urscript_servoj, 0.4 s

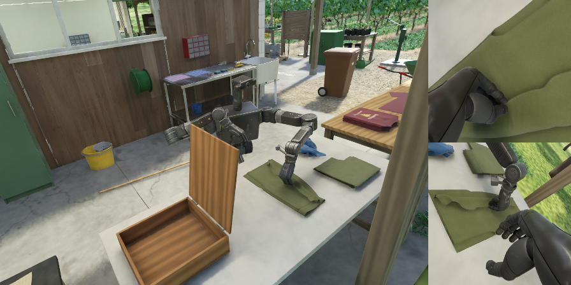R joints 118 56 -70 124 107 -77 20, 378 -128 253, 0 0 -100, 58 81 0, 50, tips 15 14 124, 21 79 125, 4 79 125, -13 80 122, -27 82 109. L joints 104 30 -100 86 96 -68 -14, 544 113 23, -9 36 -93, -36 86 37, 0, tips 14 -39 125, 20 -52 126, 2 -48 126, -13 -47 121, -28 -49 110. Torso joints 186. Base. Camera 1628 -584 982, -86 21 -47, 28 95 -9
servoj([2.0561, 0.9811, -1.2282, 2.1618, 1.8706, -1.3470, 0.3492]) # right
rq_move(122) # right
set_thumb([0.015, 0.014, 0.124]) # right
set_index([0.021, 0.079, 0.125]) # right
set_middle([0.004, 0.079, 0.125]) # right
set_ring([-0.013, 0.080, 0.122]) # right
set_little([-0.027, 0.082, 0.109]) # right
servoj([1.8136, 0.5306, -1.7374, 1.4974, 1.6684, -1.1836, -0.2527]) # left
rq_move(255) # left
set_thumb([0.014, -0.039, 0.125]) # left
set_index([0.020, -0.052, 0.126]) # left
set_middle([0.002, -0.048, 0.126]) # left
set_ring([-0.013, -0.047, 0.121]) # left
set_little([-0.028, -0.049, 0.110]) # left
set_torso([0.186])
set_base([0.000, 0.000, 0.0000])

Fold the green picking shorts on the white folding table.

servoj([1.8203, 0.5577, -1.7206, 1.5194, 1.6787, -1.1793, -0.2671]) # left
set_thumb([0.019, -0.071, 0.109]) # left
set_index([0.019, -0.033, 0.118]) # left
set_middle([0.004, -0.039, 0.121]) # left
set_ring([-0.013, -0.048, 0.121]) # left
set_little([-0.028, -0.050, 0.110]) # left
set_base([0.000, 0.000, -0.0001])
